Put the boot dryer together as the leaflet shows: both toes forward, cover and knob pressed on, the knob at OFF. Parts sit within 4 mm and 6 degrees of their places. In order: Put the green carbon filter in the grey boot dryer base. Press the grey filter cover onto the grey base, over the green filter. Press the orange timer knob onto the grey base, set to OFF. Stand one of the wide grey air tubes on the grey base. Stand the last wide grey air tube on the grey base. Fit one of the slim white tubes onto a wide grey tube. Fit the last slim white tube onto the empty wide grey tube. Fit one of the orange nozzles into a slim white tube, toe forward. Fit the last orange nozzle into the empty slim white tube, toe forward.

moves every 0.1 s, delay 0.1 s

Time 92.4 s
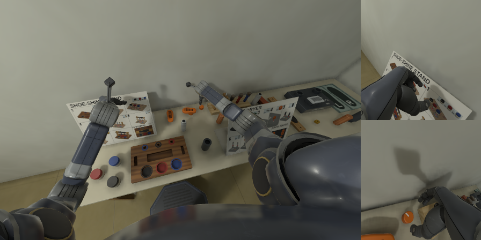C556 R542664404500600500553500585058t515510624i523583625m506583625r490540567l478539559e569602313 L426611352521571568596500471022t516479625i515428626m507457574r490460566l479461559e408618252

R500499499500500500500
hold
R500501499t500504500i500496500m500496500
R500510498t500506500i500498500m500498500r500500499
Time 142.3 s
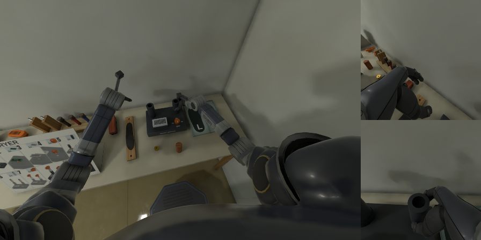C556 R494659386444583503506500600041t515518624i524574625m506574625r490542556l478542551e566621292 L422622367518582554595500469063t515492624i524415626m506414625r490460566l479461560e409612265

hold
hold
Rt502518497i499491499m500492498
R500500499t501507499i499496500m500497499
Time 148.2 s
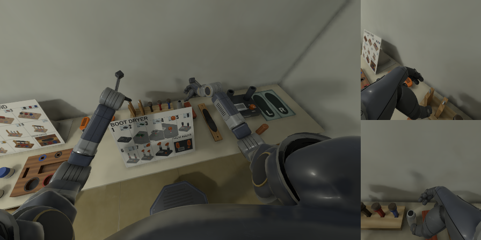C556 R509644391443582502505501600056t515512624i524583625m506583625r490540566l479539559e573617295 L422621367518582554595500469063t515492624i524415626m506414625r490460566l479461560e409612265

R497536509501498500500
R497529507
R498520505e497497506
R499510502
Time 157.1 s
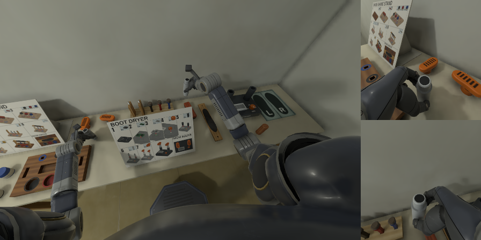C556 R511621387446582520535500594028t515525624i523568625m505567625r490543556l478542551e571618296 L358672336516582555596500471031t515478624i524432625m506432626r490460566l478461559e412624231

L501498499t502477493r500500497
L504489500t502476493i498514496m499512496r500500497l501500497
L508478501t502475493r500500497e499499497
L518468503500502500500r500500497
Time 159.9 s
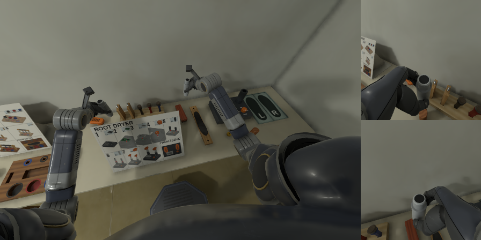C556 R511621388446582520535500594028t515525624i523568625m505567625r490543556l478542551e571618296 L405621347528582550587501451028t515476624i523432625m507433625r490457556l478458551e407620240

B508439499
B509436499
B510434500
B510433500
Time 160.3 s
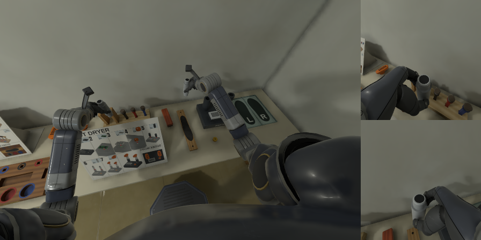C556 R511621388446582520535500594028t515525624i523568625m505567625r490543556l478542551e571618296 L404621347528582550587501451028t515476624i523432625m507433625r490457556l478458551e406620240

B510433500
B509434500
B509436500
R500499498 B509440499
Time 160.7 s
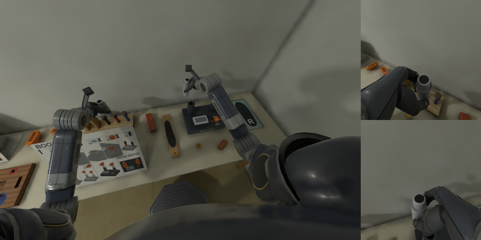C556 R510621387446582520535500594028t515525624i523568625m505567625r490543556l478542551e570618296 L404621346528582550587501451028t515476624i523432625m507433625r490457556l478458551e406620239

B508445499
B507450500
B506457500
B505464500
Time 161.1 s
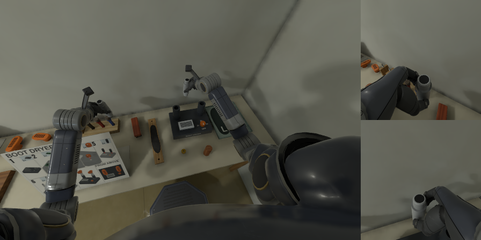C556 R510621387446582520535500594028t515525624i523568625m505567625r490543556l478542551e570618295 L404621346528582550587501451028t515476624i523432625m507433625r490457556l478458551e406620239

B504472500
B503480500
B502489500
hold
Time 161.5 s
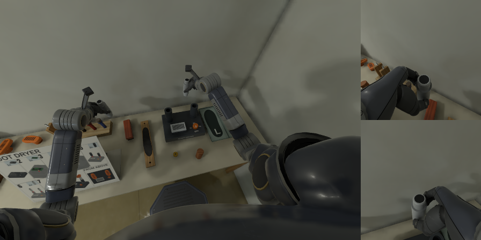C556 R510621387446582520535500594028t515525624i523568625m505567625r490543556l478542551e569618295 L404621346528582550587501451028t515476624i523432625m507433625r490457556l478458551e405620239

hold
hold
hold
hold
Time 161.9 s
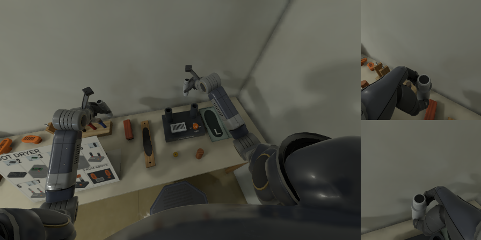C556 R511621387446582520535500594028t515525624i523568625m505567625r490543556l478542551e571618296 L404621347528582550587500451028t515476624i523432625m507433625r490457556l478458551e407620240

R508501494500503500500
R513502488500507499500 Lt504467487m499516493
R516503484499511499500
R517505482499514499500
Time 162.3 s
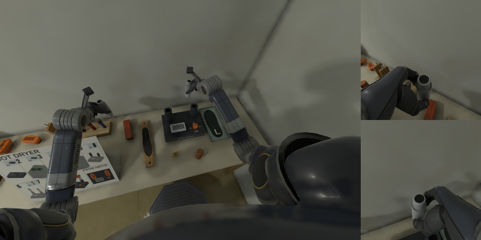C556 R515622383449582525544500590028t515525624i523568625m505567625r490543556l478542551e570621291 L404621346528582550587501451028t515476624i523432625m506433625r490457556l478458551e406620239

R517507482499515498500
R517508484499514498500
R515511486499510499500
R512514489499506499500
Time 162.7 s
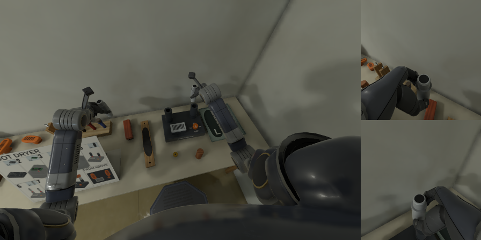C556 R523626377457584533561500579028t515525624i523568625m505567625r490543556l478542551e567625283 L404621347528582550587500451028t516476624i523432625m506433625r490457556l478458551e406620239

R507514493
R503512497
R501507499
R500502499500500500500
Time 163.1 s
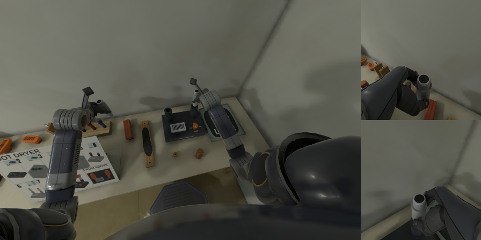C556 R525631376458584534563500578028t515525624i523568625m505567625r490543556l478542551e566627278 L404621347528582550587501451028t516476624i523432625m506433625r490457556l478458551e406620240

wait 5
R500499499
hold
hold
hold
R500501500
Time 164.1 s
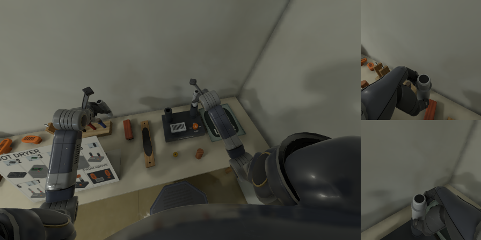C556 R524632375458584534563500578028t515525624i523568625m505567625r490543556l478542551e566627278 L404621347528582550587501451028t516476624i523432625m506433625r490457556l478458551e406620240

R499504500
R500505500501499500500
R500505499e502500498
R500505499
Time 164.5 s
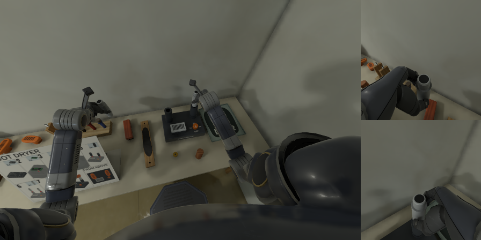C556 R524633376458584534562499578028t515525624i523568625m505567625r490543556l478542551e566628277 L404621347528582550587501451028t516476624i523432625m506433625r490457556l478458551e406620239

R501505499
R500505499
R500507499
R500508499
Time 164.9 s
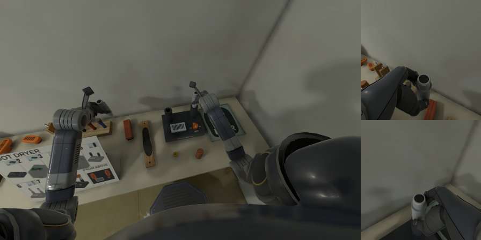C556 R524635376457584535562499578028t515525624i523568625m505567625r490543556l478542551e566628276 L404621347528582550587501451028t516476624i523432625m506433625r490457556l478458551e406620240

R501509499
hold
hold
R500507500 Lt503467488i498518494
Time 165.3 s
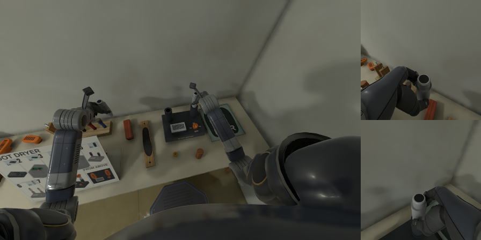C556 R524636376457583535562499578028t516524624i523568625m505567625r490543556l478542551e566629276 L404621347528582550587501451028t516476624i523432625m506433625r490457556l478458551e406620240

R500510499
R500513499498500500500
R500517499
R499518498
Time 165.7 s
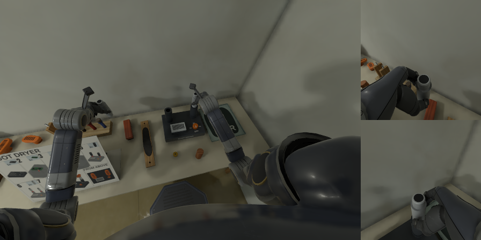C556 R524638377457583535562499579028t516524624i523568625m506567625r490543556l478542551e565629275 L404621347528582550587501451028t515476624i524432625m506433625r490457556l478458551e406620240

R499516498498500500500
R499515498t503533487
hold
hold
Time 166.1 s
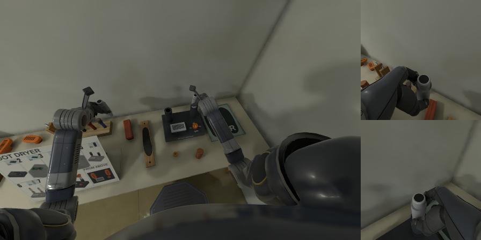C556 R524640377457583535562499579027t517525624i523568625m506567624r490543556l478542551e564629274 L404621347528582550587501451028t515476624i524432625m506433625r490457556l478458551e406620241

R499510499
R500506500498501500500
R500503500
R500501500499500500500
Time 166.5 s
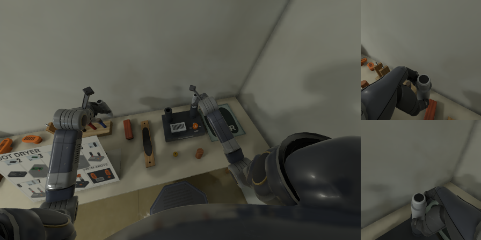C556 R524639376457583535562499578027t517524624i523568625m506567624r490543556l478542551e565629274 L404621347528582550587501451028t515476624i524432625m506433625r490457556l478458551e406620240

R500501500500500500500
R501501499
hold
hold
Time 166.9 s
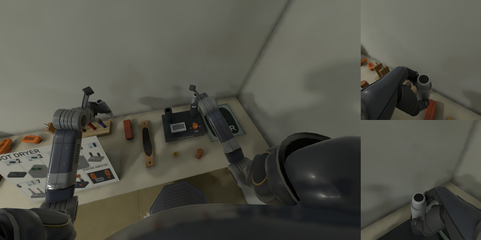C556 R524639376457583535562499578027t517524624i523568625m505567625r490543556l478542551e565629274 L404621347528582550587501451028t515476624i524432625m506433625r490457556l478458551e406620240

Rt501526492i499487496m500488496
R500500499t500509498i500495499m500496499
Rt500499500i500501500m500501500
R500499500t500498500i499502500m500502500
Rt500498500i499504500m500503500
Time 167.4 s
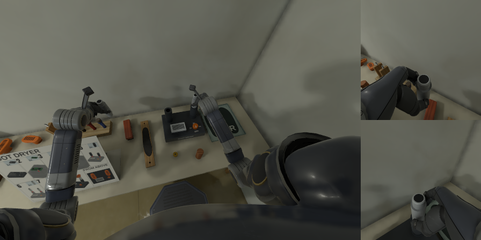C556 R524639376457584535562499578032t517522624i523569625m505569625r490543556l478542551e565629274 L404621347528582550587501451028t515476624i524432625m506433625r490457556l478458551e406620240

R501497499t500497500i500504500m500504500 L502499499
R503492497t499491500i500509500m500510500r500498504l500498504 L512500502
R504485496t499493500l500499503 L525502506
R506475495i500505500m501506500r500498507l501498506 L537503509
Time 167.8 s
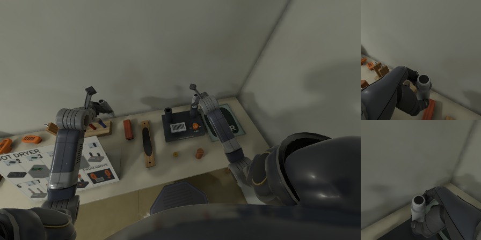C556 R525636375457584535562499578047t516515624i523577625m506577625r490542559l478540553e565629275 L410621348528582550587500451028t515476624i524432625m506433625r490457556l478458551e408620242

R506467496501501502500t499499500i501502500r500499504l500500503e509494513 L545503511e505499520
R505462496504502505500r500500504l500500503e509494513 L549503512499500499500e504496525
R506459498506503507500r500500502l500500502 L549502512e506496528
R513463502506503508500r500500502 L549501511e508495530
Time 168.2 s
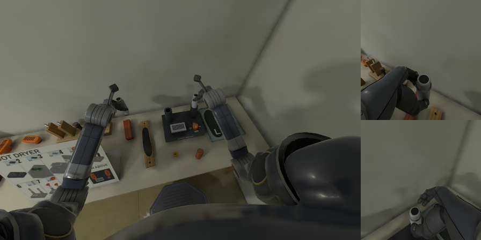C556 R527619374453579540565499576050t515514624i524579625m506579625r490541564l478540557e568627279 L430623354529582549587499451028t515476624i524432625m506433625r490457556l478458551e410619252

R519472506506502508500r500500502 L550501511e510493531
R521485508505502506500l501500501 L550501511499501499500e513492532
R519495507503501504500r500499501 L550500511e515491533
R511500504r500499501 L549500511e518490533
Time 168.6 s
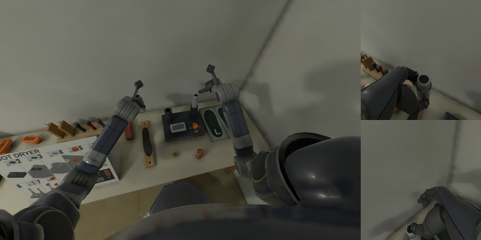C556 R535612378447571547567500575050t515514624i524579625m506579625r490541565l479540559e570626279 L452624359529582548587498450028t515476624i524432625m506433625r490457556l478458551e416616266

Rl500499501 L549501511e521489532
R500499499 L548503511500500499500e524489530
L546504510e526489526
L537508508e522492518
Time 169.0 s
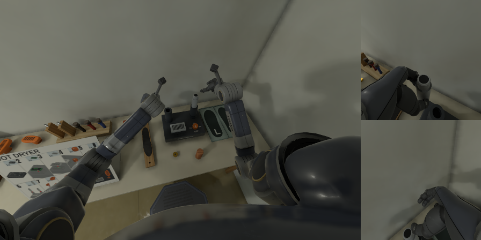C556 R536612378447571547567500575050t515514624i524579625m506579625r490540566l479539560e570626279 L474625364530582548587497451028t515476624i524432625m506433625r490457556l478458551e426611279

L526512505500501500500
L514513502
L505512500
L500507499500500499500
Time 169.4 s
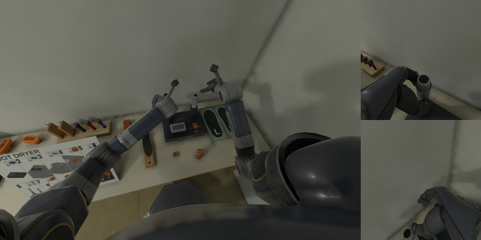C556 R536612378447571547567500575050t515514624i524579625m506579625r490540566l479539560e570626279 L481631366530583548587498450028t515476624i524432625m506433625r490457556l478458551e431611281

L499502498
hold
hold
hold
hold
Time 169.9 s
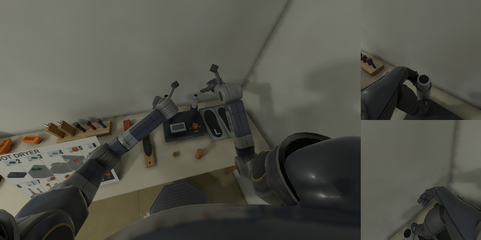C556 R536612378447571547567500575050t515514624i524579625m506579625r490540566l479539560e570626279 L481632366530582548587497450028t515476624i524432625m506433625r490457556l478458551e431612281

R499499498 L498499499
R498499498 L497499499
L498499498
hold
hold
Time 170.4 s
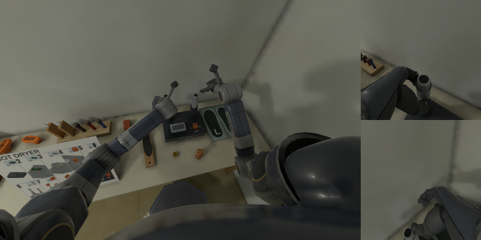C556 R535612378447571547567500575050t515514624i524579625m506579625r490540566l479539560e570626279 L481632366531582548587497450028t515476624i524432625m506433625r490457556l478458551e431612280

hold
L500502499499500500500
L500504499
L500504499499500500500
L500505499
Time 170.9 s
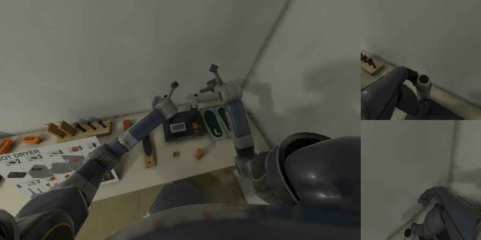C556 R535612378447571547567500575050t515514624i524579625m506579625r490540566l479539560e570626279 L481633366530583547587496450028t515476624i524432625m506433625r490457556l478458551e431612280

L500505499
L500505498
L499505498
L499506499
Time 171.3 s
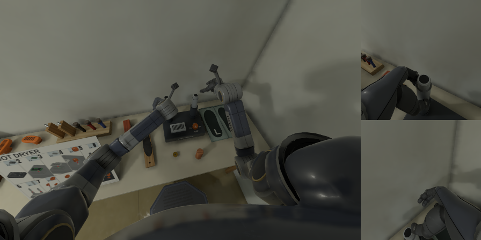C556 R535612378447571547567500575050t515514624i524579625m506579625r490540566l479539560e570626279 L481635366530583547587496450028t516476624i524433625m506433625r490457556l478458551e431613280

L500508499
L500508498
L500507498
hold
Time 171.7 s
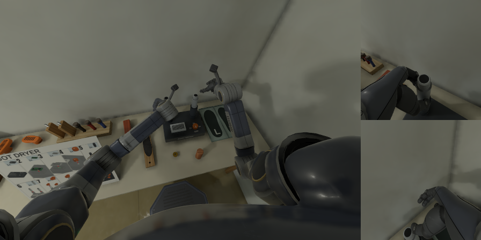C556 R535612378447571547567500575050t515514624i524579625m506579625r490540566l479539560e570626279 L481636366530583547587497450028t516476624i524433625m506433625r490457556l478458551e431613279

Lt501467488
hold
L500505499
L500508498
L500512498
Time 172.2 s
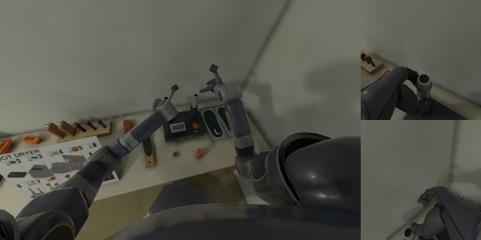C556 R535612379447571547567500575050t515514624i524579625m506579625r490540566l479539560e570626279 L481637366531583547587497450028t516476624i524433625m506433625r490457556l478458551e431614279

L500515498
L500516497498500500500
L500515497e500501499
L500516496497500500500
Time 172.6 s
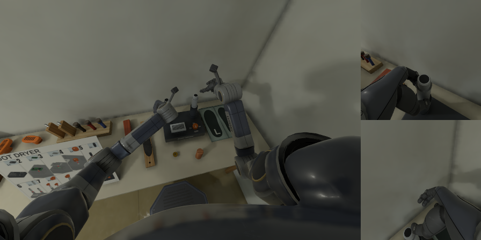C556 R535612379447571547567500575050t515514624i524579625m506579625r490540566l479539560e570626280 L481640367531582548587497450028t517476624i524433625m507433625r490457556l478458551e431614279

hold
Lt501467488
L500511498
L500507499498500500500
L500504499
